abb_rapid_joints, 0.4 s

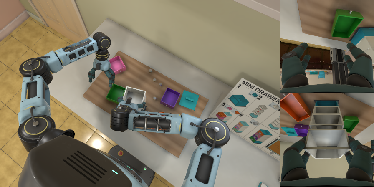R joints 83 3 -96 117 49 -92 10, 357 96 1063, 51 14 -85, -26 96 0, 90, tips 19 -52 132, 19 53 132, -19 53 132, -19 -53 132. L joints 65 56 -76 81 98 -105 131, 407 318 995, -51 -15 -85, 26 -96 1, 98, tips 19 57 131, 19 -57 131, -19 -56 131, -19 56 131. Torso joints 819. Base. Camera 160 -69 1855, 31 19 -93, 50 -86 0
T_ROB_R: MoveAbsJ [83.0,3.5,-96.4,117.5,49.1,-92.4,9.6], vmax, fine, tool0;
T_ROB_R: g_MoveTo 89.6;
T_ROB_R: Set_thumb [18.6,-52.4,131.7];
T_ROB_R: Set_index [18.6,53.4,131.9];
T_ROB_R: Set_middle [-18.6,52.6,132.5];
T_ROB_R: Set_ring [-18.6,-52.6,132.4];
T_ROB_L: MoveAbsJ [64.6,55.6,-75.7,80.7,98.0,-105.4,130.7], vmax, fine, tool0;
T_ROB_L: g_MoveTo 97.6;
T_ROB_L: Set_thumb [18.8,56.6,130.9];
T_ROB_L: Set_index [18.6,-57.2,131.3];
T_ROB_L: Set_middle [-18.6,-56.1,131.5];
T_ROB_L: Set_ring [-18.6,56.2,131.4];
Set_torso [819.1];
Set_base [0.0,0.0,0.0];

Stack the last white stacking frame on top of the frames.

T_ROB_R: MoveAbsJ [81.2,4.1,-98.1,116.3,48.2,-90.3,9.1], vmax, fine, tool0;
T_ROB_R: g_MoveTo 74.7;
T_ROB_R: Set_thumb [18.5,-18.0,129.6];
T_ROB_R: Set_index [18.6,-0.9,123.7];
T_ROB_R: Set_middle [-18.6,-0.4,123.5];
T_ROB_R: Set_ring [-18.6,0.4,123.4];
T_ROB_L: MoveAbsJ [64.6,55.5,-75.7,80.4,97.9,-105.5,130.5], vmax, fine, tool0;
T_ROB_L: g_MoveTo 96.9;
T_ROB_L: Set_thumb [18.8,56.6,130.7];
T_ROB_L: Set_index [18.6,-56.6,130.6];
T_ROB_L: Set_middle [-18.6,-56.4,131.0];
T_ROB_L: Set_ring [-18.6,56.6,130.9];
Set_base [0.0,-0.1,0.0];
